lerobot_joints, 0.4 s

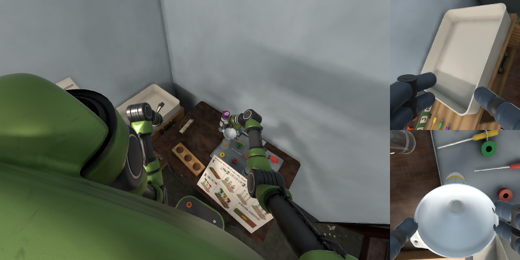R joints -22 33 52 36 -65 118, 626 72 217, -3 2 -100, -25 -97 -1, 79, tips 0 -48 145, 12 47 147, -12 48 146. L joints 40 -10 138 17 -106 46, 398 482 413, 46 63 -63, 14 -75 -65, 40, tips 0 29 145, 12 -28 146, -12 -28 147. Torso joints 803. Base. Camera 93 36 1043, 45 26 -86, 50 -87 0
{"right_j1.pos": -22.4, "right_j2.pos": 33.4, "right_j3.pos": 52.4, "right_j4.pos": 36.3, "right_j5.pos": -65.1, "right_j6.pos": 117.8, "right_grip.pos": 62, "right_thumb_x.pos": 0.0, "right_thumb_y.pos": -48.2, "right_thumb_z.pos": 145.4, "right_index_x.pos": 11.5, "right_index_y.pos": 47.1, "right_index_z.pos": 146.6, "right_middle_x.pos": -11.5, "right_middle_y.pos": 48.3, "right_middle_z.pos": 146.4, "left_j1.pos": 40.3, "left_j2.pos": -10.0, "left_j3.pos": 138.0, "left_j4.pos": 17.2, "left_j5.pos": -106.4, "left_j6.pos": 45.6, "left_grip.pos": 31, "left_thumb_x.pos": 0.0, "left_thumb_y.pos": 28.8, "left_thumb_z.pos": 145.3, "left_index_x.pos": 11.5, "left_index_y.pos": -27.7, "left_index_z.pos": 146.4, "left_middle_x.pos": -11.5, "left_middle_y.pos": -28.1, "left_middle_z.pos": 146.9, "t1.pos": 802.8, "forward.pos": 0.0, "left.pos": 0.0, "turn_left.pos": 0.0}

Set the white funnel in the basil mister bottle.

{"right_j1.pos": -22.4, "right_j2.pos": 35.1, "right_j3.pos": 44.7, "right_j4.pos": 38.2, "right_j5.pos": -60.1, "right_j6.pos": 113.7, "right_grip.pos": 50, "right_thumb_x.pos": 0.0, "right_thumb_y.pos": -36.7, "right_thumb_z.pos": 145.2, "right_index_x.pos": 11.5, "right_index_y.pos": 37.3, "right_index_z.pos": 146.5, "right_middle_x.pos": -11.5, "right_middle_y.pos": 37.3, "right_middle_z.pos": 146.3, "left_j1.pos": 40.3, "left_j2.pos": -10.0, "left_j3.pos": 138.0, "left_j4.pos": 17.2, "left_j5.pos": -106.4, "left_j6.pos": 45.6, "left_grip.pos": 32, "left_thumb_x.pos": 0.0, "left_thumb_y.pos": 28.9, "left_thumb_z.pos": 145.2, "left_index_x.pos": 11.5, "left_index_y.pos": -27.8, "left_index_z.pos": 146.3, "left_middle_x.pos": -11.5, "left_middle_y.pos": -28.4, "left_middle_z.pos": 146.8, "t1.pos": 802.8, "forward.pos": 0.0, "left.pos": 0.0, "turn_left.pos": 0.0}
